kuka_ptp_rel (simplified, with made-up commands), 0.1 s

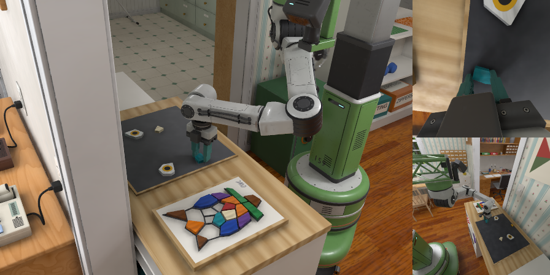R joints -62 73 105 118 -68 -85 -82, 672 1 27, 0 0 -100, 39 -92 0, 36. Torso joints 448. Base. Camera 1259 920 818, -46 -70 -55, -84 54 3

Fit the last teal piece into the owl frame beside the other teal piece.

PTP_REL {A1 0.01, A2 0.25, A3 -0.40, A4 0.25, A5 -0.39, A6 -0.29, A7 -0.08}
GRIP(30.6)
